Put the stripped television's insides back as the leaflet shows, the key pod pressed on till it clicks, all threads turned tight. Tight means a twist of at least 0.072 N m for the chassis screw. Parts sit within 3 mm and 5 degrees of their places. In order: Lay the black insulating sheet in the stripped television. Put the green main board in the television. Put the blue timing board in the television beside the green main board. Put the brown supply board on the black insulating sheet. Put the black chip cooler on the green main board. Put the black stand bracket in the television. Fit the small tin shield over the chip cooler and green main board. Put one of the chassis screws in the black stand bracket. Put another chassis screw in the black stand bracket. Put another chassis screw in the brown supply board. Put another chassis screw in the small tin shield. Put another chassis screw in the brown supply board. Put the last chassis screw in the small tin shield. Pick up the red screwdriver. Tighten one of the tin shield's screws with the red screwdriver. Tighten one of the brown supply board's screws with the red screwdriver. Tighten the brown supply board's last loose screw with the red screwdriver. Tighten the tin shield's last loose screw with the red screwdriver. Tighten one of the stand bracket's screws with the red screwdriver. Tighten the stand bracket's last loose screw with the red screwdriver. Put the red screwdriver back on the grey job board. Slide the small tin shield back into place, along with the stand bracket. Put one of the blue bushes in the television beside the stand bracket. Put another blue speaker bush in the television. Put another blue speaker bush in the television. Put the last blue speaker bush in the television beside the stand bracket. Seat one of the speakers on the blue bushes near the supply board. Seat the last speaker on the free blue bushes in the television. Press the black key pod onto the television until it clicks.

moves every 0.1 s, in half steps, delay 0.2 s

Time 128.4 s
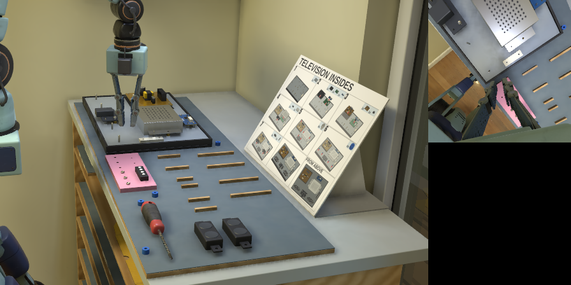C521 R452637639500600501600500498017e394506610

R503508400
R503524408
R505538425498502500500
R503544454e536510526
R501536482498500500500
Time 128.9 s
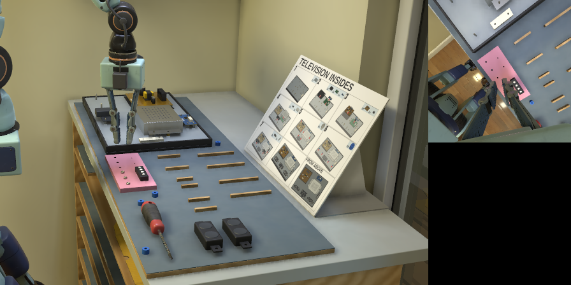C521 R453641612500600501600500498017e396506604

R500522496
R500510498
hold
hold
hold
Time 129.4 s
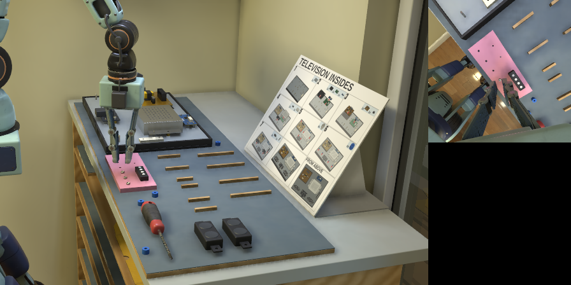C521 R453648608500600501600500497017e401507608

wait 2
R502516500
R502532500
R500536500
R500528500
R500514500
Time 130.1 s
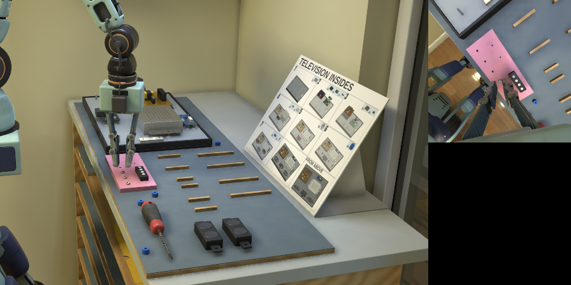C521 R453652608500600500600500497017e406509611

hold
hold
R500500500500500500491
hold
hold
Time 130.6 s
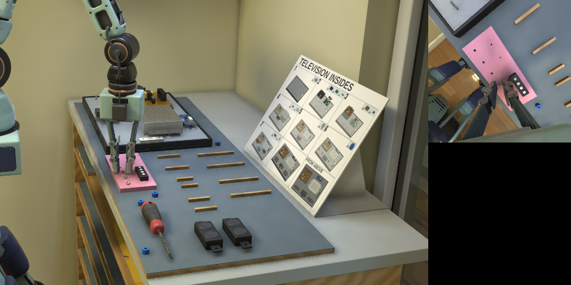C521 R453655608500600500600500497017e408510612

hold
hold
R500500500500500500497
hold
hold
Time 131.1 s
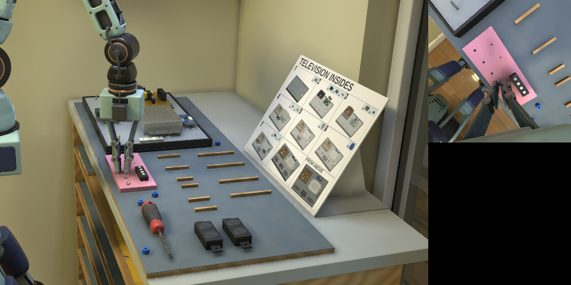C521 R453655608500600500600500497008e408510612

R500490500
R500478500
R500460502
R501444508500498500500
R502432526500494500500
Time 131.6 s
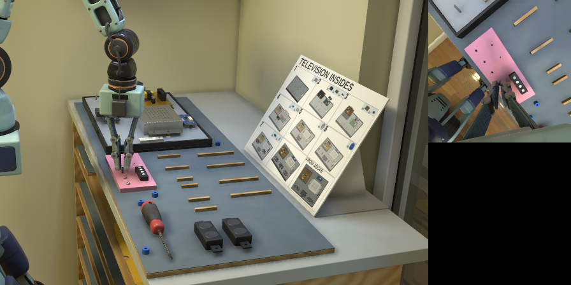C521 R453650608500600500600500497008e403508609

R501428544498492500500
R503444570498490500500
R505466592500490502500
R505486606500490502500
R504496608500490500500
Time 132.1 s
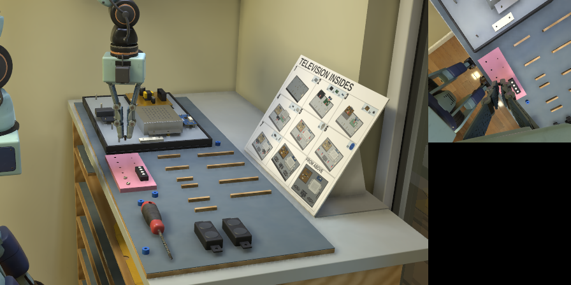C521 R454634623501600500600499505008e392505604

R502500608502490500500
R502500608502490500500e514516555
R506502610502490500500e512518561
R504500608502490500500
R504500606502490500500
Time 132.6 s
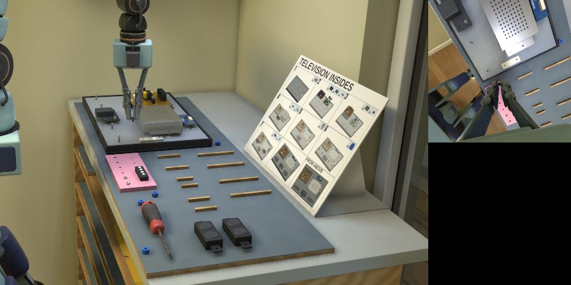C521 R455634653501600499599500514008e396509619

R504500608502490500500
R506502610502490500500
R506502608502490500500
R505500606502490500500
R504500608502490500500
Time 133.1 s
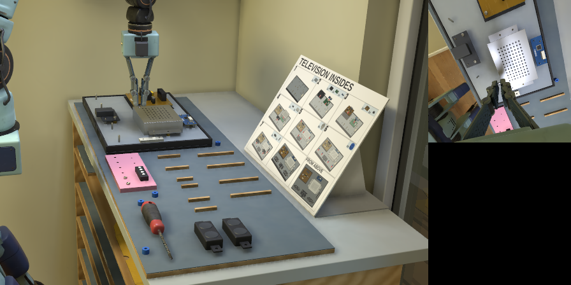C521 R456634683500600500597500524008e400516635

R503508606502490500500e510544561
R505518596502492500500
R503534570502494498500
R503546540
R501544516
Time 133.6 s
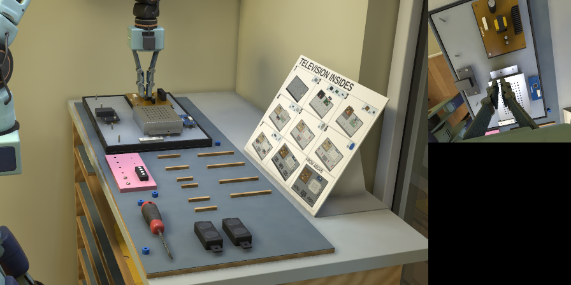C521 R457638709500600499595500532008e404529651

R500536504502500500500
R500522500
R500510498
hold
hold
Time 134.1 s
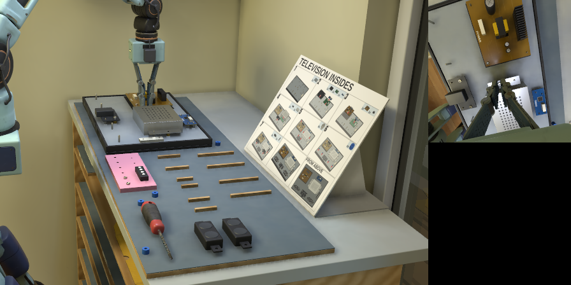C521 R457646711500600500595500532008e406532654

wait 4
R502500498
R504502494
R503504492
R502506496
R500510500
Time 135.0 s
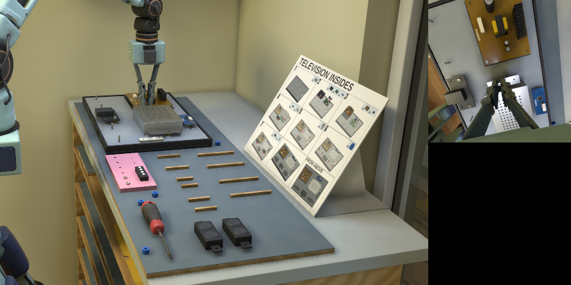C521 R457646710501600500595499532008e406532654

R500510500
hold
hold
R500500500500500500509
hold
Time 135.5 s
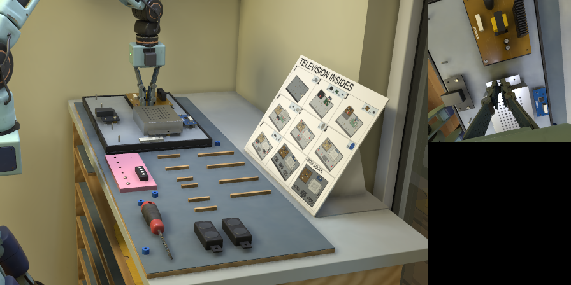C521 R458648710501600500595499532008e407533654

hold
hold
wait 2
R500490500
R500478498
R500460496
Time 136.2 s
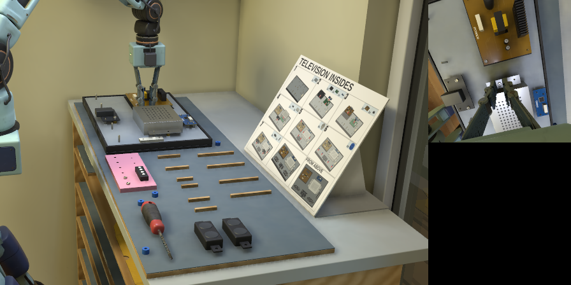C521 R458648710500600500595499532017e406532654

R499450490
R500454466500502500500
R499466434500506500500
R500480412500508500500e482456449
R499490398500508502500e482458447
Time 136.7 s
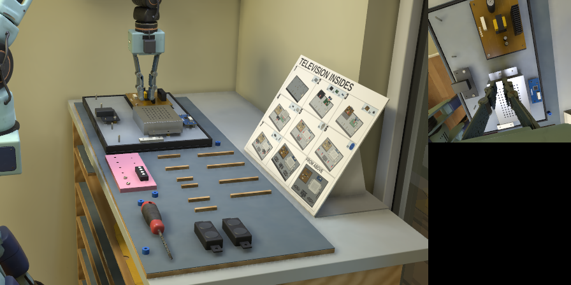C521 R457637702501600501595499530017e404524646

R497498396498508502500
R498500394498510500500
R499500396498510500500
R499500396498510500500
R498500394498510500500
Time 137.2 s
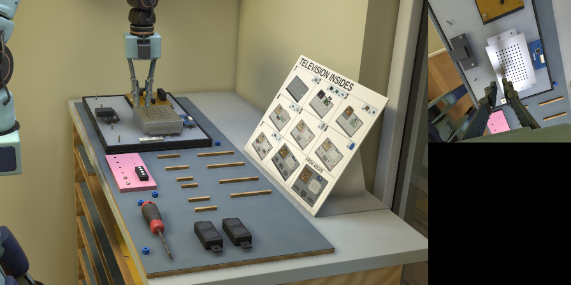C521 R457635673501600501598499521017e400514630

R497498394498510502500
R497498394498510502500
R499500396498510500500
R499500396498510500500
R499500396498508500500
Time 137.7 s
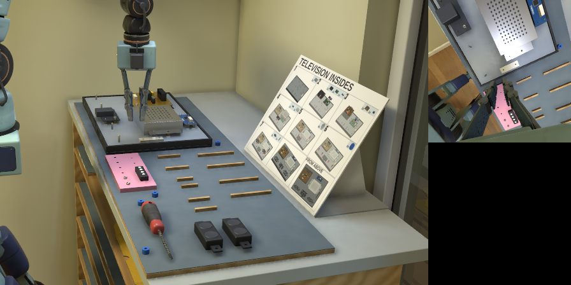C521 R457635644501600501599499512017e396508615

R499500396498508500500
R499500396500510500500
R499506396500510500500
R499514400498510500500
R500532416496508500500
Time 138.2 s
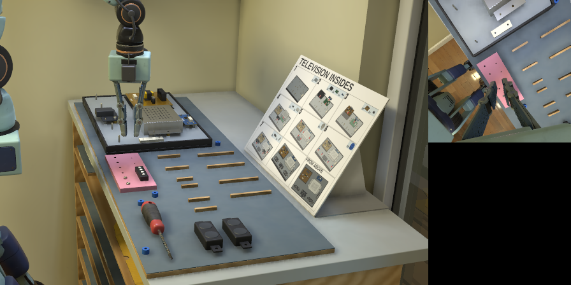C521 R456636615501600502600499503017e393505603

R499550434498506502500
R499552462498504500500e546514529
R501540484e534514528
R500522496e519508515
R500510498
